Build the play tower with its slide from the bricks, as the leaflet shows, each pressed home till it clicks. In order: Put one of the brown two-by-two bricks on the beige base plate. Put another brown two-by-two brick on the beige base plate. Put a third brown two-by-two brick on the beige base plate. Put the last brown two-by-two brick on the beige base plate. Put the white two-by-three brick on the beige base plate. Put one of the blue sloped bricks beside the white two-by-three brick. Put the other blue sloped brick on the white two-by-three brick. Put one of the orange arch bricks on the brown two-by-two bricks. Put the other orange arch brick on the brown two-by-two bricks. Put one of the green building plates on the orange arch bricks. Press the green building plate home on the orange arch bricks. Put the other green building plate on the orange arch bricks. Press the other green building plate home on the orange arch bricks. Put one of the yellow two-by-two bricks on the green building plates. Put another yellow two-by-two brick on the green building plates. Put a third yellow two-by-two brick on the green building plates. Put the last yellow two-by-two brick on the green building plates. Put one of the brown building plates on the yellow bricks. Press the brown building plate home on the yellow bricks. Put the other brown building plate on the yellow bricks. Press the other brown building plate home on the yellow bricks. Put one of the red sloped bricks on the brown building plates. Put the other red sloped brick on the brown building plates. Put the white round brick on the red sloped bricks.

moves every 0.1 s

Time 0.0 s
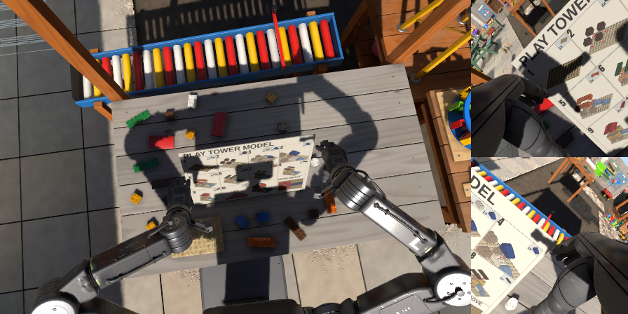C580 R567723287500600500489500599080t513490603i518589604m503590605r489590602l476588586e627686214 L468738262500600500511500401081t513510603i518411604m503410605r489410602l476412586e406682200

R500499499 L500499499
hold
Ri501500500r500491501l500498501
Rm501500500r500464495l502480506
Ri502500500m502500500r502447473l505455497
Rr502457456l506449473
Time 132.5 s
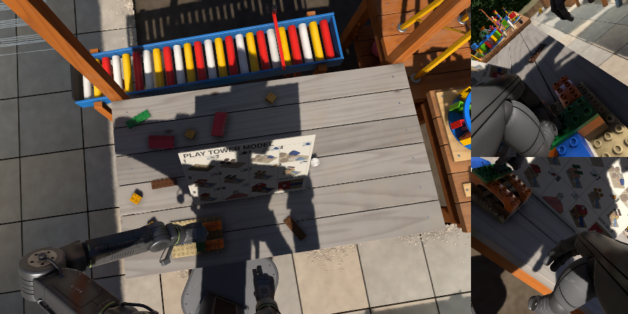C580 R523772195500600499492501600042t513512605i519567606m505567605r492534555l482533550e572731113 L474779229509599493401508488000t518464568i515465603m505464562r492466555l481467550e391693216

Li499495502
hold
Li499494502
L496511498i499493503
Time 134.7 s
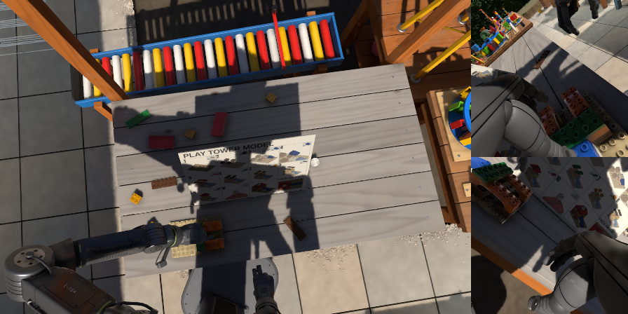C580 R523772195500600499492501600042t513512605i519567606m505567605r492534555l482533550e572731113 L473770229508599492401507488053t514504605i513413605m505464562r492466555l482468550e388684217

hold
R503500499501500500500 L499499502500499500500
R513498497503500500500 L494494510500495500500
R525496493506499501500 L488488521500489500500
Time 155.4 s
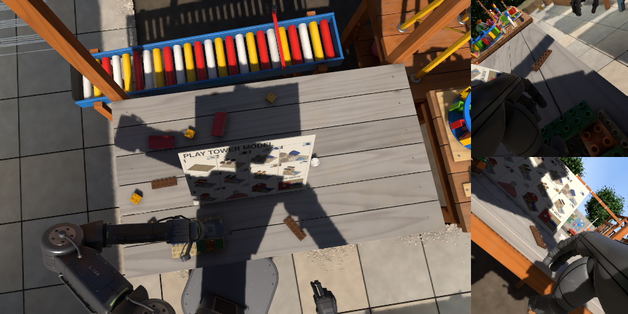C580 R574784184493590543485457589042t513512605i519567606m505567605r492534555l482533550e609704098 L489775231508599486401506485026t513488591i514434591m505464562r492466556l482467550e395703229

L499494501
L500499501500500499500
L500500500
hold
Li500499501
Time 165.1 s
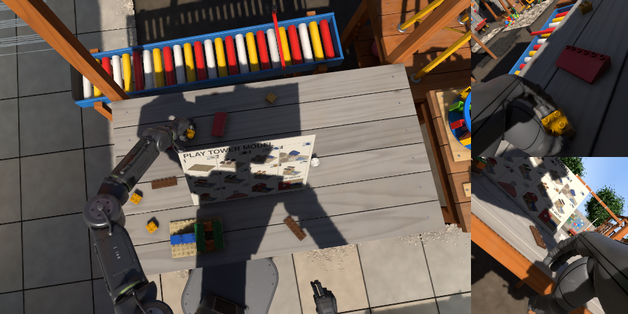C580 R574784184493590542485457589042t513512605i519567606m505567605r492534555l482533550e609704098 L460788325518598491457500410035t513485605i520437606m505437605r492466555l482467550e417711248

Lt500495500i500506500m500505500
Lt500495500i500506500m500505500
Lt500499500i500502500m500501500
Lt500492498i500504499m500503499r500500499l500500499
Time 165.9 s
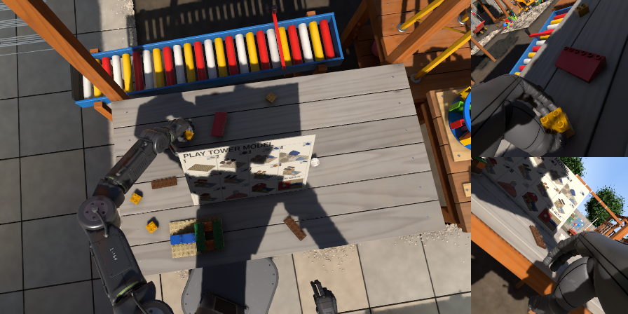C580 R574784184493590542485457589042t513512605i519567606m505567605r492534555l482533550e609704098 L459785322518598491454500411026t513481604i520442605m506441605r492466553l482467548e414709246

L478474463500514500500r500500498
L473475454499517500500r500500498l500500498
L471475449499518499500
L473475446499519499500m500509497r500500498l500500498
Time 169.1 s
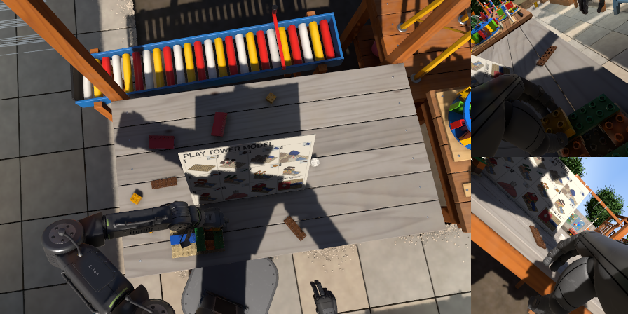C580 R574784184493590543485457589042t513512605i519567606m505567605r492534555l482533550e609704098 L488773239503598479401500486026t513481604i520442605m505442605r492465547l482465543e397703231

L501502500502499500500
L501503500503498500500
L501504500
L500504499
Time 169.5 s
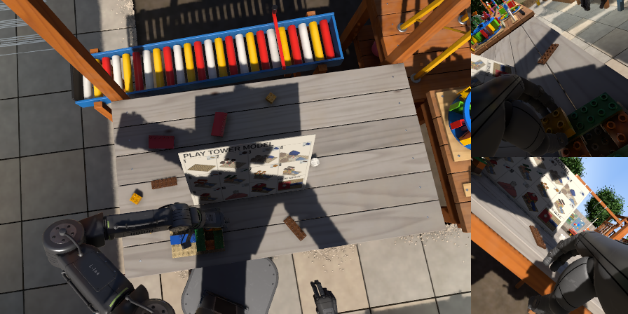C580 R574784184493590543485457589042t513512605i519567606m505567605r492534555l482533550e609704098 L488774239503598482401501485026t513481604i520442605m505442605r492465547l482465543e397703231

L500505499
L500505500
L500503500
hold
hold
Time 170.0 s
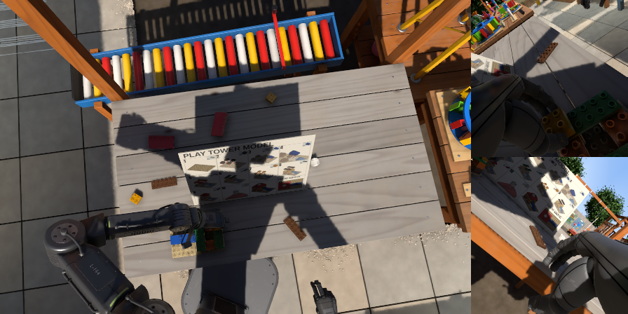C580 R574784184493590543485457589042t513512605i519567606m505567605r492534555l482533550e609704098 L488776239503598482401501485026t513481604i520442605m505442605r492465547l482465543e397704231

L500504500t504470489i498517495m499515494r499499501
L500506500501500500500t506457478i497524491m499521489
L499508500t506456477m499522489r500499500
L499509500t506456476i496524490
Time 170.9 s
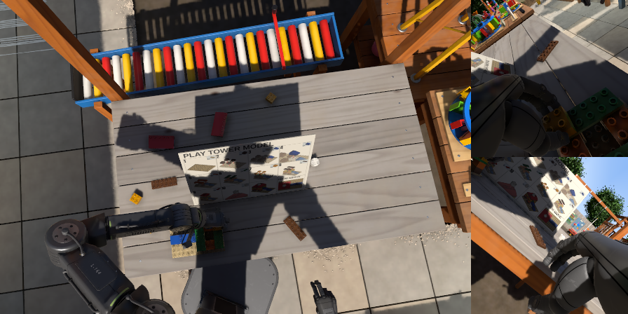C580 R574784184493590542485457589042t513512605i519567606m505567605r492534555l482533550e609704098 L488777240503598483401501484025t515481604i525444605m507443604r492464547l482465543e397705231

R517494521496502499500e499504500 L499500498t503465485i493519493m498516493
R526489533494502499500e519498521 L499499498t501487497i497506498m499506498
R530487540493503500500e542486545 Lt500501500i501500500m500499500
R534486545492503499500e550478561 Lt501501500i502499500
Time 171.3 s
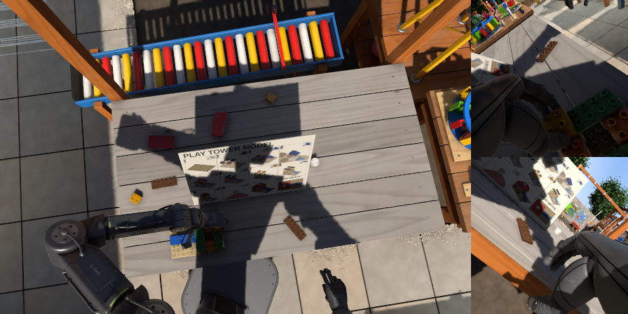C580 R583781196494593536487463592042t513512605i519567606m505567605r492534555l482533550e614703105 L488777239503598482401501485029t515483605i524442605m507441605r492464547l482465543e397704231

R538487548491504499500 L500498500t500501500i502499500m500499500
R541486548491504498500 L498487501t500501500i501498500m500498500
R541485548491505498500 L494474502501499500500t500505500i500495500m500495500r500501501l500501501
R541484548491505499500 L480468507502496500500t498507499i498492500m499491500r500500503l500500502
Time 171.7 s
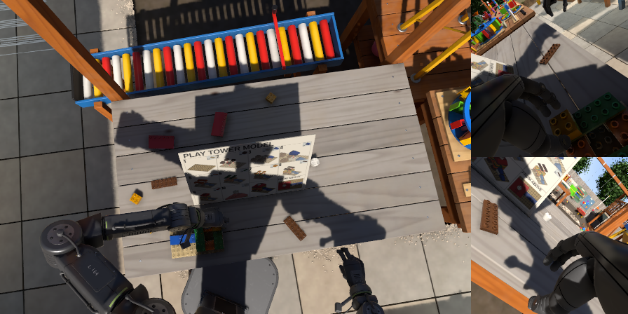C580 R596778211498596527491473596042t513512605i519567606m505567605r492534555l482533550e626697123 L488773240503598483401501484033t515485605i525440605m507439605r492464547l482465543e396702230

R539483549491504499500 L466469514504494501500t498504500i497494500m499494500r500502505l500501503
R539482551492504500500 L454471520504492501500t498501500i496496500r500501503l501502504
R538482551492503500500 L448471524505491501500t499499500i497499500m499500500r500502503l501502504
R538483551492503500500 L446472525505491501500r500501503l500500502
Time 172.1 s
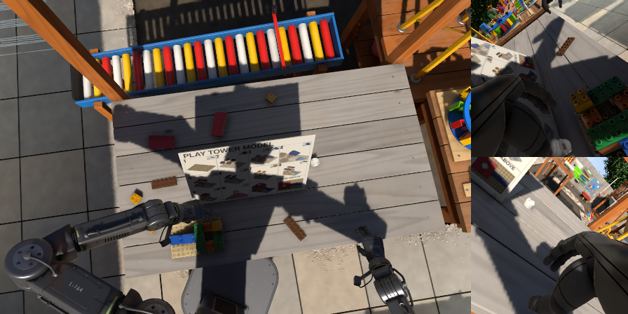C580 R612772230499599514496486599042t513512605i519567606m505567605r492534555l482533550e628702132 L471761248504599489403501474043t513489604i521433605m506433605r492466552l482467548e388687221

R538483550491503500500 L445472525505490502500l500500501
R536484548492503500500 L445472524505490502500l500500501
R533485545492503500500 L445472524505490502500r500500502
R529489539494503499500 L448473523505491502500l500500501e495478466
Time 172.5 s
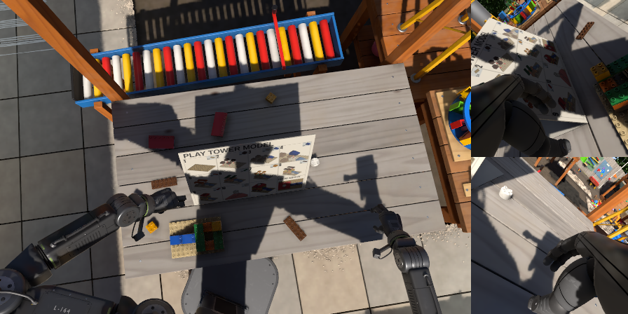C580 R625767247499600503500497600042t513512605i519567606m505567605r492534555l482533550e628709147 L451751257502600495407500463043t513489604i520433605m505433605r492467555l482467549e384671207

R525493532495503499500 L451476521504492502500l500500501
R516496520497502499500 L457480519503493502500
L464486515503494502500
L477492509
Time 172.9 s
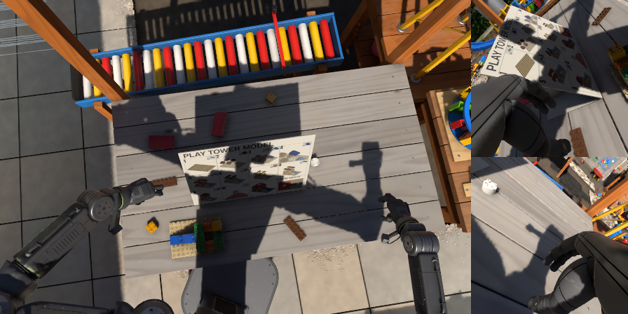C580 R630766254500600499501501600042t513512605i519567606m505567605r492534555l482533550e626712157 L436744264500600500411500455043t513489604i520433605m505433605r492466556l482467550e383667198

L489497503501498501500
hold
hold
R500500499
hold
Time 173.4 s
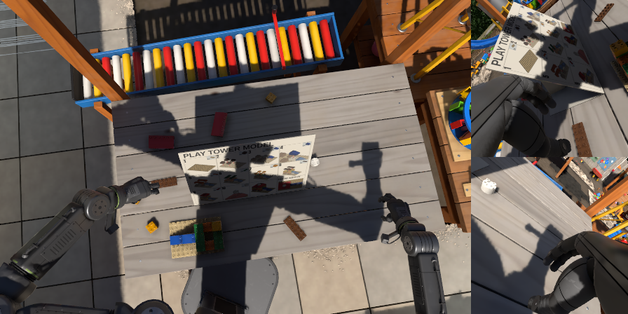C580 R630766254500600500502500600042t513512605i519567606m505567605r492534555l482533550e626712157 L435744264500600500411500454043t513489604i520433605m505433605r492466556l482467550e382667197

L500499499
hold
L501499499
hold
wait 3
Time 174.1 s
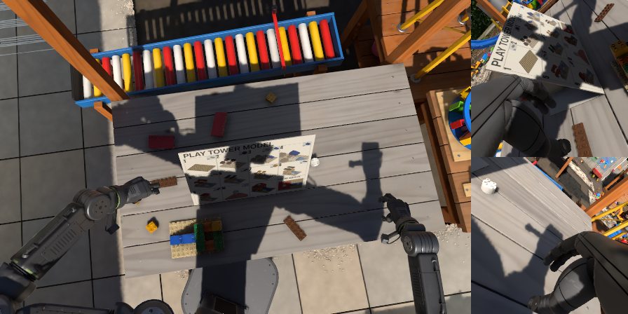C580 R630766254500600500502500600042t513512605i519567606m505567605r492534555l482533550e626712157 L435744264500600500411500454043t513489604i520433605m505433605r492466556l482467550e382667197

B501497505
B502492513
B504487522
B505481531
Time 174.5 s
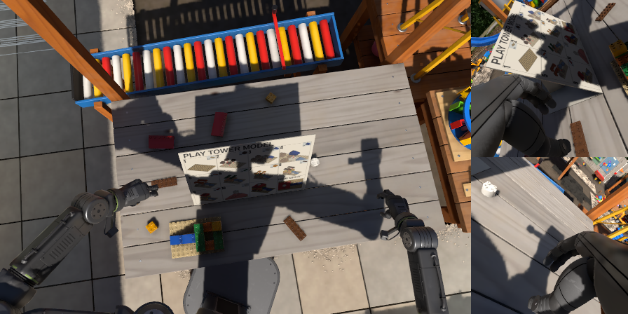C580 R629765258500600500498500600042t513512605i519567606m505567605r492534555l482533550e629712161 L434744262500600500413500451043t513489604i520433605m505433605r492466556l482467550e384667193

B507476540
B509471549
R501500499 B511467556
L500499499 B512463563
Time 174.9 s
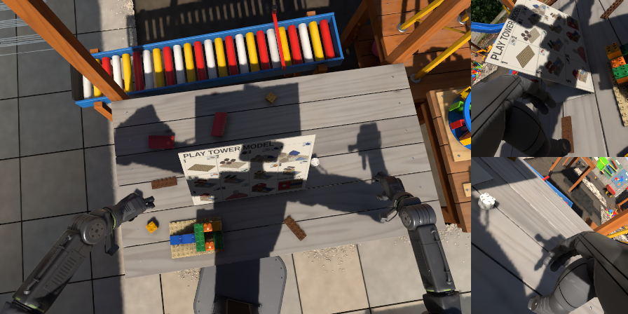C580 R626766275500600500484500599042t513512605i519567606m505567605r492534555l482533550e639712179 L432744251500600500420500439043t513489604i520433605m505433605r492466556l482467550e392667176

B513460568
B514457573
B515454577
B516453580
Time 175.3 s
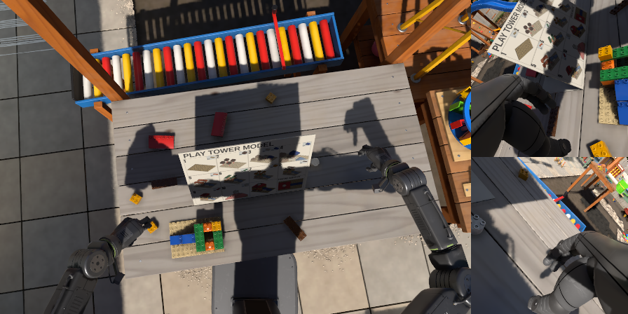C580 R616766298500600500464500593042t513512605i519567606m505567605r492534555l482533550e649712208 L432743234500600500435500424043t513489604i520433605m505433605r492466556l482467550e409667152

B516452582
B516451583
B516451583
B517452581
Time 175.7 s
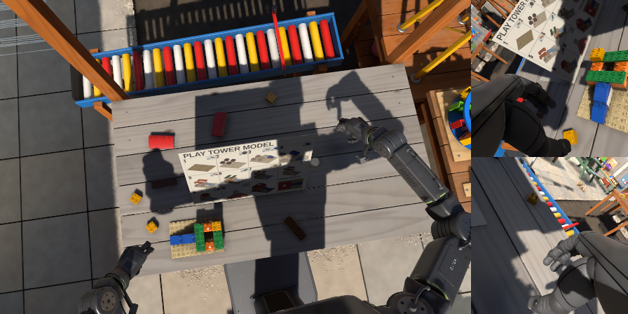C580 R599766322500600500442500581042t513512605i519567606m505567605r492534555l482533550e653712242 L436743215500600500456500410043t513489604i520433605m505433605r492466556l482467550e434667129

B516454579
L500500500 B515456575
B514459571
B512462565
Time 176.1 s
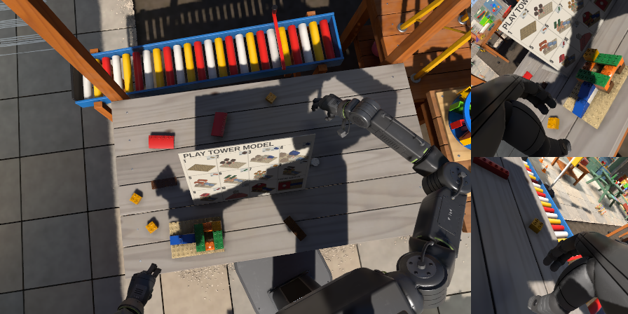C580 R578766341500600500425500566042t513512605i519567606m505567605r492534555l482533550e649712275 L444743199500600500477500403043t513489604i520433605m505433605r492466556l482467550e461667115

B511465559
B509469552
B508474544
B506479535
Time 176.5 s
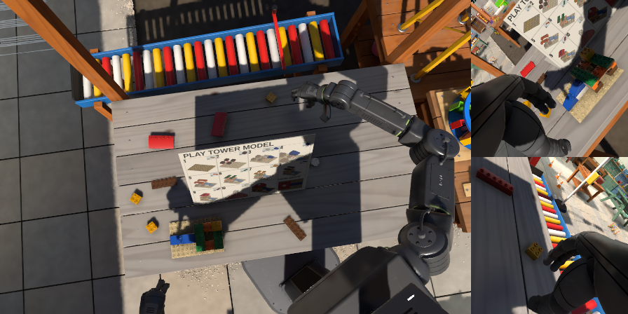C580 R562766350500600500416500554042t513512605i519567606m505567605r492534555l482533550e642712296 L452743189500600500493500400043t513489604i520433605m505433605r492466556l482467550e482667109

B505484526
B503490518
hold
hold
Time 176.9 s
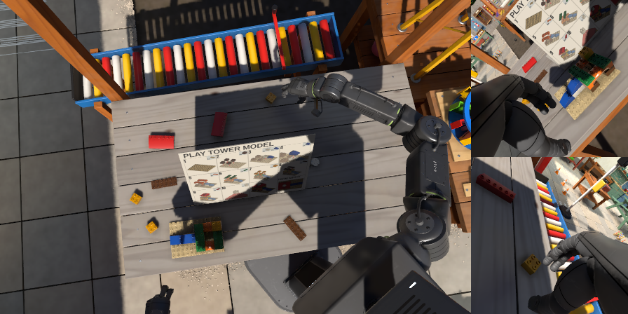C580 R555766353500600500413500549042t513512605i519567606m505567605r492534555l482533550e639712304 L455743186500600500499500400043t513489604i520433605m505433605r492466556l482467550e489667107

hold
hold
hold
hold
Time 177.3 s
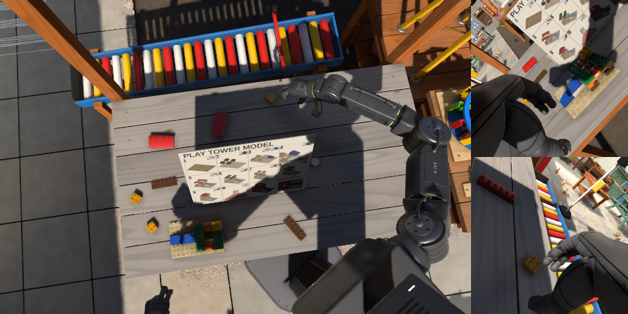C580 R555766352500600500413500549042t513512605i519567606m505567605r492534555l482533550e639712303 L454743185500600500498500400043t513488604i520433605m505433605r492466556l482467550e489667107

R493506505500502500500
R484513510500505500500
R475519515500507500500
R472522517500508500500
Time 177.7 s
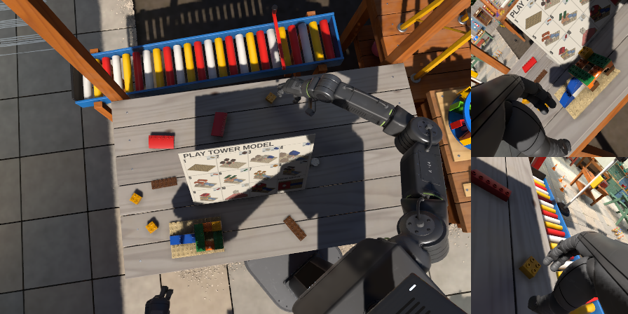C580 R551770355500600499415501553042t513512605i519567606m505567605r492534555l482533550e633716304 L454743185500600500498500400043t513489604i520433605m505433605r492466556l482467550e489667107

R473521517501507500500
R476519515501507500500
R481516512501505501500
R487514509501504501500
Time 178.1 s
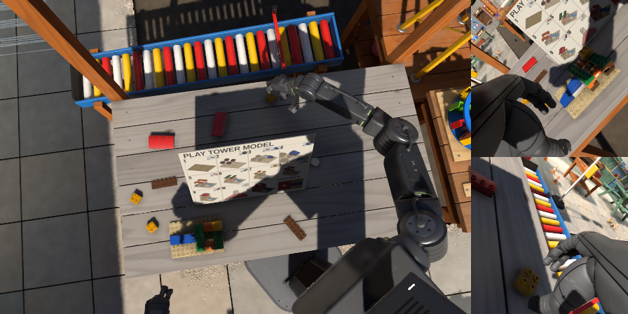C580 R542777361500600499420501559042t513512605i519567606m505567605r492534555l482533550e620720304 L454743186500600500498500400043t513489604i520433605m505433605r492466556l482467550e489667107

R493509505
hold
R500501500
hold
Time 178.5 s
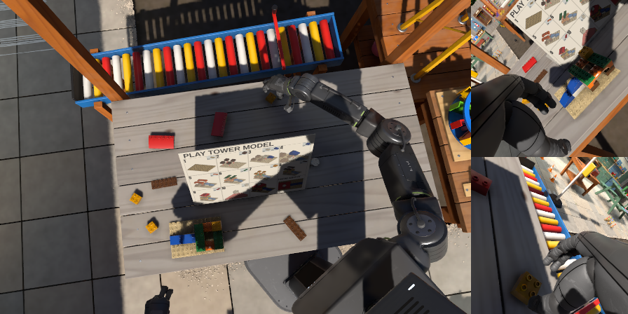C580 R539780362500600500421500561042t513512605i519567606m505567605r492534555l482533550e617721304 L454743185500600500498500400043t513489604i520433605m505433605r492466556l482467550e489667107

hold
R501508500
R500516500500501500500
R500521499
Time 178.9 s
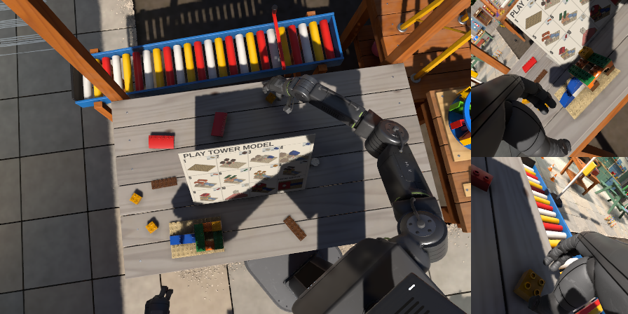C580 R539783362500600500421500561042t513512605i519567606m505567605r492534555l482533550e615722304 L454743185500600500498500400043t513489604i520433605m505433605r492466556l482467550e489667107

R500520499t500503500i500497500m500497500
R501516500t500505500i500495500m500495500
R501511500i500495500m500495500
Rt500505500i500495500m500495500
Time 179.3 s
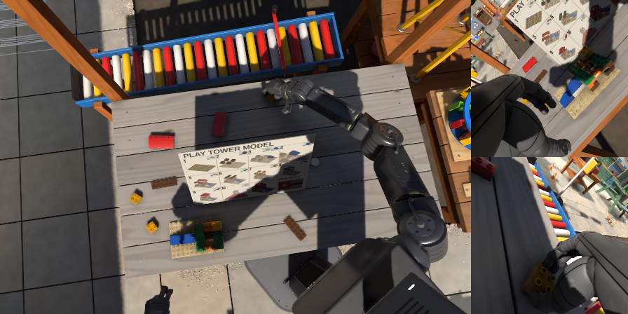C580 R539789362500600500421500562033t513516605i519562606m505562605r492534555l482533550e613725302 L454743185500600500498500400043t513489604i520433605m505433605r492466556l482467550e489667107

Rt500505500i500494500m500495500
R501500499t500505500i500494500m500495500
Rt500502500i500499500m500499500
Rt500509498i500497499m500497499r500500499l500500499
Rt501516496i500494498m500494498r500500497l501500498
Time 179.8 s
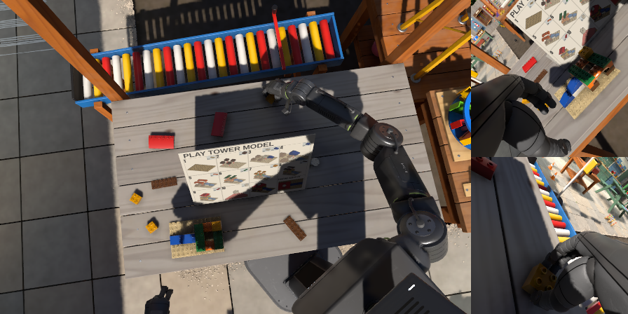C580 R539789362500600500421500562028t513518605i520559606m505559605r492534555l482533550e613725302 L454743185500600500498500400043t513489604i520433605m505433605r492466556l482467550e489667107

Rt501520494i499491497m500492497
R499492497t501518495l501500498
R497478493t502519495i499489498m499490497r500500498l500500498
R495464486501499500500i499489498r500500498
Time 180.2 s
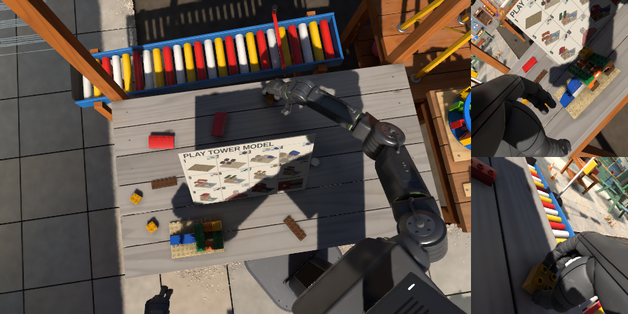C580 R538785361500600500421500562026t513520605i520559605m505559605r492534552l482533547e614724303 L454744186500600500498500400043t513489604i520433605m505433605r492466556l482467550e489667107

R492455480r500500498l500500498
R490451474501498500500
R488448470r500500498l501501498e512484508
R486446467500498500500
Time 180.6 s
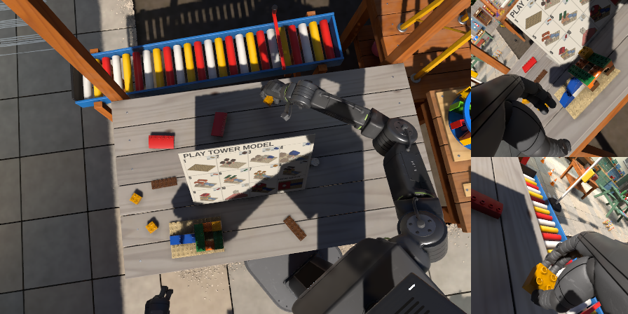C580 R535767352500600502420499560026t513519605i520558606m505559605r492534550l483534545e620720304 L454743185500600500498500400043t513489604i520433605m505433605r492466556l482467550e489667107

R485445466
R484446465r500501498l500500498
R484446464
R483447463499499500500
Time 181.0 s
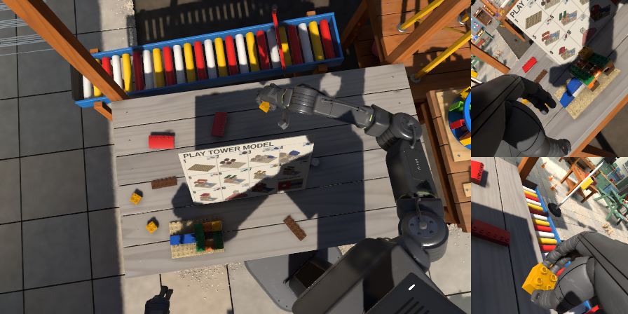C580 R529748339500600502420499559026t513519605i520558606m505559605r492534548l482534543e621715307 L454743185500600500498500400043t513489604i520433605m505433605r492466556l482467550e489667107

R482447462e486477511
R482448461r499501499l500501500e484466514
R482450459e483458515
R482453457499499499500e479457513
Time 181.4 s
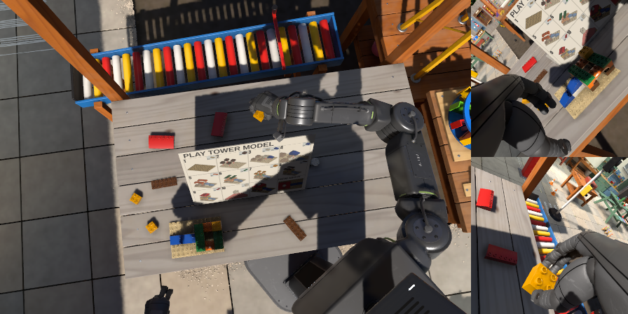C580 R522731325500600502419499559026t513519605i520558606m505559605r491535547l482535543e616705311 L454744185500600500498500400043t513489604i520433605m505433605r492466556l482467550e489667107

R481457453499498499500e477454511
R481464449499497500500e477454508
R481473444500496500500e473458504
R481485441500494500500e473461502
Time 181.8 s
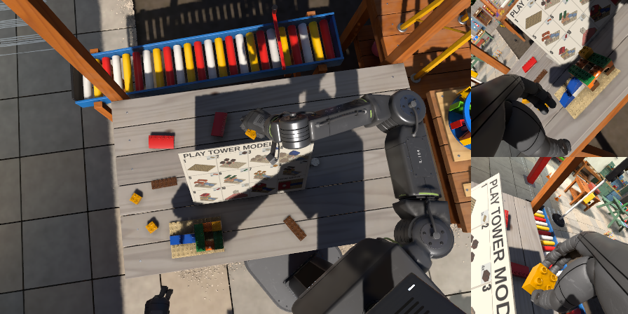C580 R515719307500600502417499556026t513519605i520558606m505559605r491535547l482535543e608690314 L454743185500600500498500400043t513488604i520433605m505433605r492466556l482467550e489667107

R482497438500492500500e470464498 Le500500500
R484509438501491500500e469468496
R486517439501490500500e467469493
R487523441500489501500e464475490
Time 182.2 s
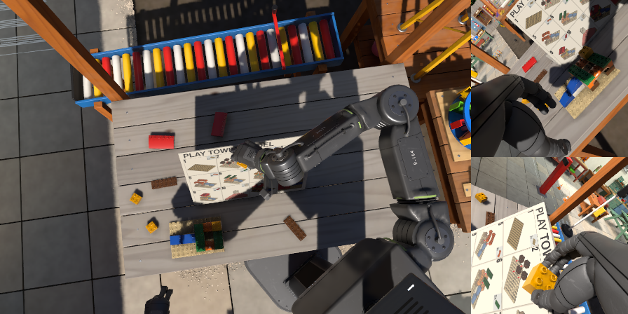C580 R509722285500600503411499546026t513519605i520558606m505559605r491535547l482535543e597677313 L454744185500600500498500400043t513489604i520433605m505433605r492466556l482467550e489667107

R487527443500487501500e463487489
R486529444499485500500
R485531445499484500500
R484533446498482500500
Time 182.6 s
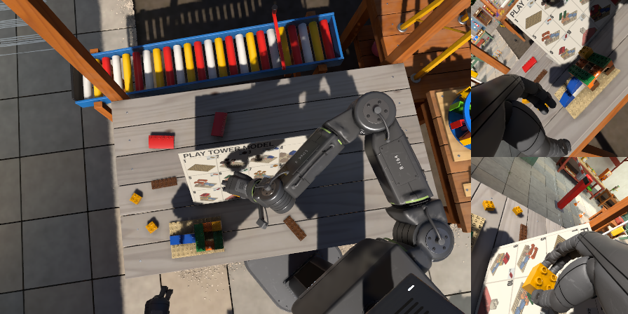C580 R503733265500600503405499530026t513519605i520558606m505559605r491535547l482535543e583676309 L454744185500600500498500400043t513489604i520433605m505433605r492466556l482467550e489667107

R484534447498481500500
R484535448498480500500
R484536449498480500500
R484538450498480500500
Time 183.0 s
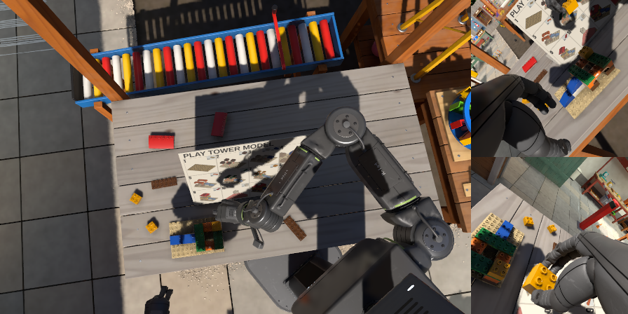C580 R497746246500600501400500506026t513519605i520558606m505559605r491535547l482535543e570685303 L454744185500600500498500400043t513489604i520433605m505433605r492466556l482467550e489666107

R485539451498482500500
R486540454498485500500
R488539459499489500500
R490538465500493501500
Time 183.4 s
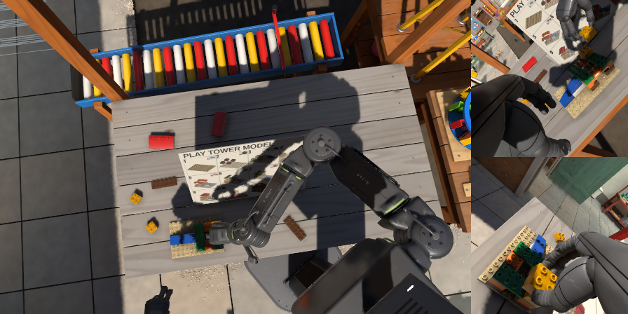C580 R492760230501600500401501488026t513519605i520558606m505559605r491535547l482535543e560696293 L454744185500600500498500400043t513489604i520433605m505433605r492466556l482467550e489666107

R492535471e487536475
R495531479e496540480
R498527489e505540486
R500521497e508531492
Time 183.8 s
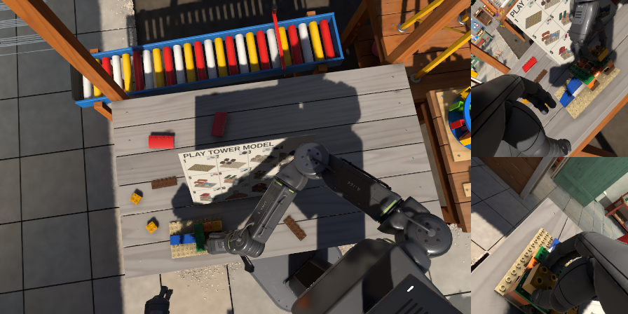C580 R490772223501600500401501486026t513519605i520558606m505559605r491535547l482535543e558709286 L454744185500600500498500400043t513489604i520433605m505433605r492466556l482467550e489666107

Re506518496
hold
hold
hold
R500500500
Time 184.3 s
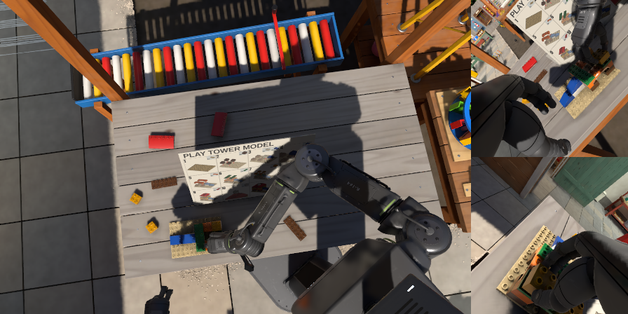C580 R490774223500600500401500486026t513519605i520558606m505559605r491535547l482535543e559714285 L454744185500600500498500400043t513489604i520433605m505433605r492466556l482467550e489666107

R499501500501500501500e502508497
R500503500e504512496
R501503500e505513496
R501504500
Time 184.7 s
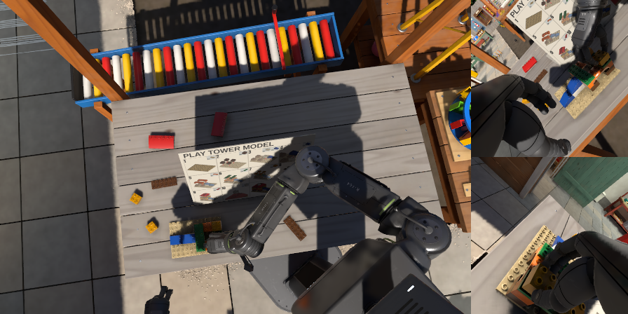C580 R490775223500600501401500486026t513519605i520558606m505559605r491535547l482535543e560717284 L454743185500600500498500400043t513489604i520433605m505433605r492466556l482467550e489666107

R501504500
R501503500
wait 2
R501503500t503530489i498484495m500485494r500501501
R501506500501500501500t505543478i497476491m499479490
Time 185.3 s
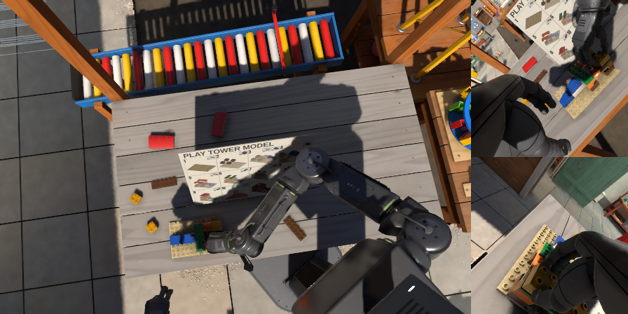C580 R489776223499600501401499486026t513519605i520558606m505558605r491535547l482535543e561718284 L454744185500600500498500400043t513489604i520433605m505433605r492466556l482467550e489666107

R501508500t506544476i497476490m499478489r500501500
R501509500t506545475i497476490
hold
hold
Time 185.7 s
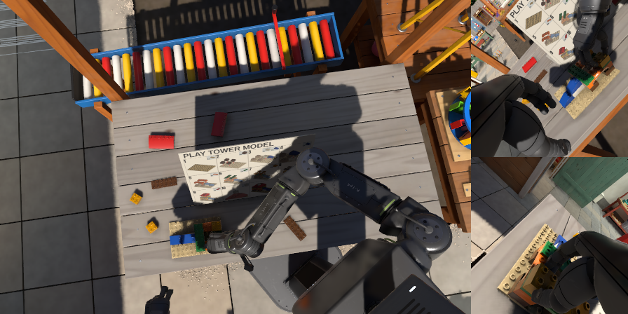C580 R489777223498600501401499486025t513520605i515557605m507557604r491536547l482535543e561719283 L454743185500600500498500400043t513489604i520433605m505433605r492466556l482467550e489666108

R501506501
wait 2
R501502501500500500500 L495504511500496500500
R501499501t504536484i501480493m498483493 L488509523500491500500
Rt501513497i501494499m499494498 L482515536500487500500
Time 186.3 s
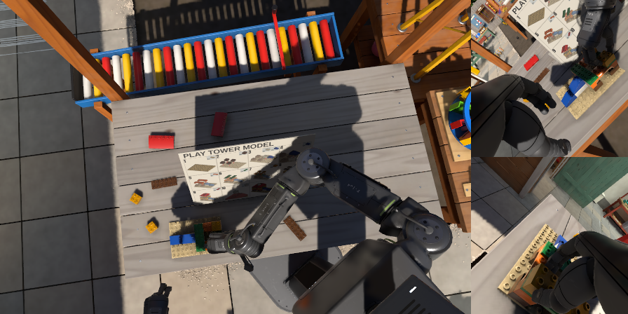C580 R489776223499600502401499486025t513520605i516557605m507557604r491536547l482535543e561719283 L453745188500600500503500400043t513489604i520433605m505433605r492466556l482467550e486668109

R501499501t500499500i499500500m500501500 L478518543500484500500
Rt500499500i499501500 L477520548500481501500
R502497500t500499500i499502500m501501500 L475521551501480501500
R503486501t500499500i499502500m501502500 L473522553501479501500
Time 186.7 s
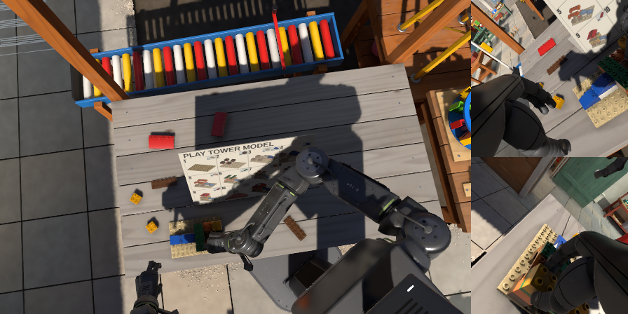C580 R489776223499600501401499486030t513517605i516559605m507560605r491536547l482535543e561719283 L444752204501600499524499403043t513488604i520433605m505433605r492466556l482467550e473678119

R505472503t500495499i499505500m501505500r500499501l500500501 L472522554501479501500
R513461511t500493499i501508500m500507500l500498502e505479519 L472522554500478502500
R521456519t500495500i501506500m499505500r500498503l500499504e512473528 L473522554500478502500
R529454527t500498500i502503500r500498504l500499503 L473522554500478502500e484544553
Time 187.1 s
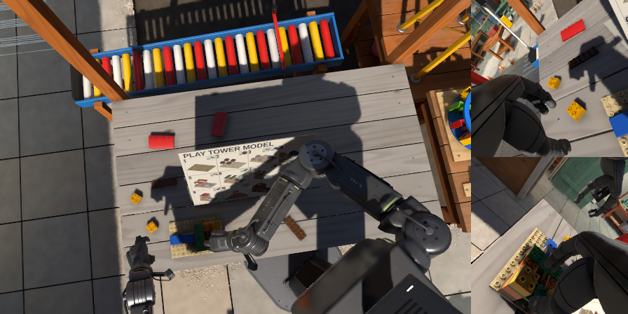C580 R493765226498600501401499486042t513511604i517566606m506566605r492535549l482533545e563712289 L433761223501600499548499412043t513488604i520433605m505433605r492466556l482467550e465697134

R532452531t500501500r500499505 L473522554500479502500
R534451533500500499500t500501500i502500500l500500501 L472521554501479502500
R534450532r500501503l500500501 L473522553500479502500
R534451532r500500502 L474521550500480501500
